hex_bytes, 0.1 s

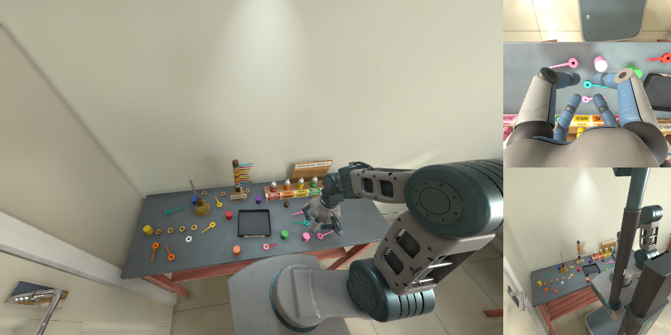R 263 680 326, 1 100 1, -80 0 61, 40, tips 0 -30 157, 29 0 158, 0 29 157, -29 0 158. Base. Camera 788, 0 73 68, 100 0 0

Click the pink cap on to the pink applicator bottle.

88781586B800800800C06800800800800800800800800800800800800800800800
